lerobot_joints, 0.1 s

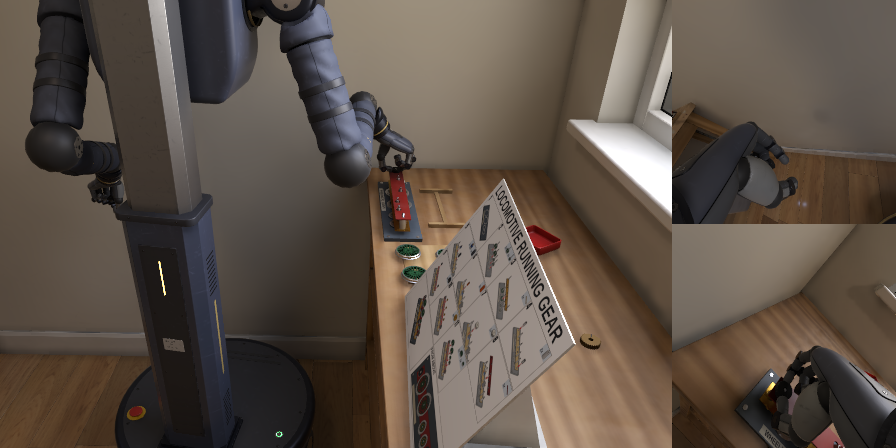R joints -16 21 5 113 -13 -85 70, 369 -422 809, 0 0 -100, 38 -92 0, 9, tips 17 31 106, 18 65 108, 6 45 70, -10 41 62, -21 40 56. L joints -46 -8 11 114 -27 -39 50, 204 317 706, 0 0 -100, -70 -72 0, 10, tips 15 -29 124, 15 -64 126, 6 -44 74, -10 -40 66, -22 -39 59. Torso joints 781. Base. Camera -1017 -492 1418, 86 14 -49, 17 -99 1
{"right_j1.pos": -15.6, "right_j2.pos": 20.8, "right_j3.pos": 5.3, "right_j4.pos": 113.4, "right_j5.pos": -13.0, "right_j6.pos": -85.4, "right_j7.pos": 70.1, "right_grip.pos": 9, "right_thumb_x.pos": 16.6, "right_thumb_y.pos": 31.2, "right_thumb_z.pos": 106.5, "right_index_x.pos": 18.4, "right_index_y.pos": 65.0, "right_index_z.pos": 108.3, "right_middle_x.pos": 6.2, "right_middle_y.pos": 44.9, "right_middle_z.pos": 69.8, "right_ring_x.pos": -10.1, "right_ring_y.pos": 41.0, "right_ring_z.pos": 62.5, "right_little_x.pos": -21.4, "right_little_y.pos": 40.0, "right_little_z.pos": 56.2, "left_j1.pos": -45.5, "left_j2.pos": -8.0, "left_j3.pos": 11.1, "left_j4.pos": 113.7, "left_j5.pos": -27.0, "left_j6.pos": -39.0, "left_j7.pos": 49.8, "left_grip.pos": 10, "left_thumb_x.pos": 14.8, "left_thumb_y.pos": -29.0, "left_thumb_z.pos": 124.1, "left_index_x.pos": 15.0, "left_index_y.pos": -64.2, "left_index_z.pos": 125.6, "left_middle_x.pos": 6.0, "left_middle_y.pos": -43.7, "left_middle_z.pos": 74.5, "left_ring_x.pos": -10.0, "left_ring_y.pos": -40.3, "left_ring_z.pos": 66.0, "left_little_x.pos": -21.6, "left_little_y.pos": -38.8, "left_little_z.pos": 59.5, "t1.pos": 780.8, "forward.pos": 0.0, "left.pos": 0.0, "turn_left.pos": 0.0}

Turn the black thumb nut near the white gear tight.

{"right_j1.pos": -15.5, "right_j2.pos": 20.8, "right_j3.pos": 5.3, "right_j4.pos": 113.2, "right_j5.pos": -12.9, "right_j6.pos": -85.4, "right_j7.pos": 70.1, "right_grip.pos": 11, "right_thumb_x.pos": 19.1, "right_thumb_y.pos": 28.7, "right_thumb_z.pos": 106.0, "right_index_x.pos": 17.5, "right_index_y.pos": 66.5, "right_index_z.pos": 107.8, "right_middle_x.pos": 6.2, "right_middle_y.pos": 44.9, "right_middle_z.pos": 69.9, "right_ring_x.pos": -10.2, "right_ring_y.pos": 41.0, "right_ring_z.pos": 62.1, "right_little_x.pos": -21.0, "right_little_y.pos": 40.0, "right_little_z.pos": 56.3, "left_j1.pos": -45.5, "left_j2.pos": -8.0, "left_j3.pos": 11.1, "left_j4.pos": 113.7, "left_j5.pos": -27.0, "left_j6.pos": -39.0, "left_j7.pos": 49.8, "left_grip.pos": 10, "left_thumb_x.pos": 14.8, "left_thumb_y.pos": -28.5, "left_thumb_z.pos": 124.2, "left_index_x.pos": 15.2, "left_index_y.pos": -63.9, "left_index_z.pos": 124.7, "left_middle_x.pos": 5.9, "left_middle_y.pos": -43.7, "left_middle_z.pos": 73.7, "left_ring_x.pos": -10.0, "left_ring_y.pos": -40.3, "left_ring_z.pos": 66.1, "left_little_x.pos": -21.3, "left_little_y.pos": -39.1, "left_little_z.pos": 59.0, "t1.pos": 780.7, "forward.pos": 0.0, "left.pos": 0.0, "turn_left.pos": 0.0}
